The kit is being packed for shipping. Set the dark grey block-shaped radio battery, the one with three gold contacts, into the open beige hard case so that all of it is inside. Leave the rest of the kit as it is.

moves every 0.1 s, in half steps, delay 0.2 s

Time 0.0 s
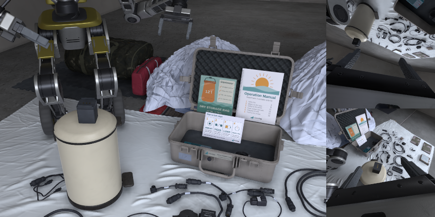C528 R411570486582556508532466411110e320576523 L511589576480566427598511483110e463579650

hold
R500506500 L500506500
R500520500e500518500 L500520500e500518500
R500536500e500536500 L500534500e500536500
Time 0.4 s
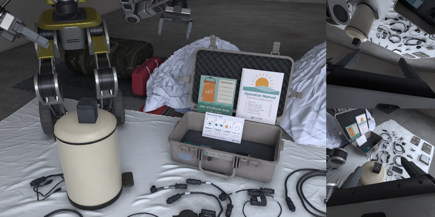C528 R411570486582556508532466411110e320576523 L511589576480566427598511483110e463579650

R500542500e500544498 L500540500e502544500
R500534500e500538498 L500534500e502538500
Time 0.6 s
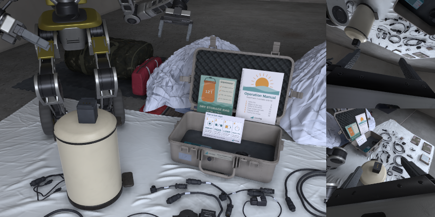C528 R411573486582556508532466411110e320578523 L511592576480566427598511483110e463580650

R500520500e500524498 L500522500e502524500
hold
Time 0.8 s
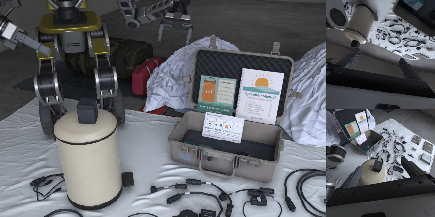C528 R411578486582556508532466411110e320582523 L511597576480566427598511483110e463585650

R500500500
hold
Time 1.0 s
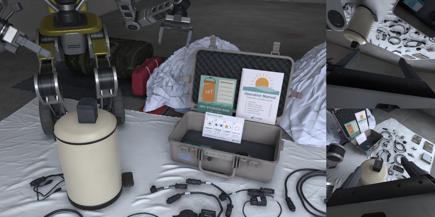C528 R411579486582556508532466411110e320585523 L511598576480566427598511483110e463588650

hold
hold
R488496501 L503502488
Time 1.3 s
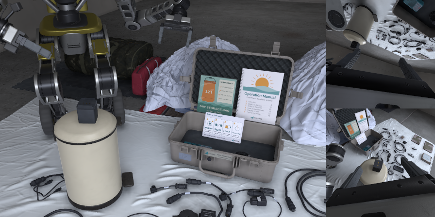C528 R411579486582556508532466411110e320585523 L511598576480566427598511483110e463588650

R472490501 L507502473500502498500
R452482501 L510502449499506492500
